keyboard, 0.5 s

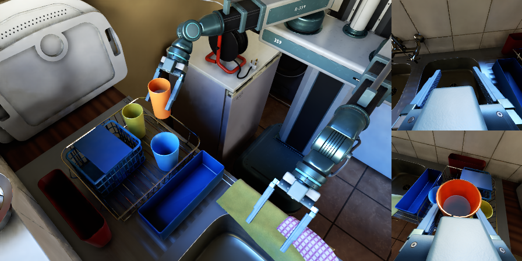R -111 634 582, -40 61 -68, -87 -1 50, 63. L 167 622 181, -56 56 -61, -74 0 68, 80. Camera 1740, 1 80 60, 100 -1 0

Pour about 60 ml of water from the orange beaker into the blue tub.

R> d27 s61 e4 x10
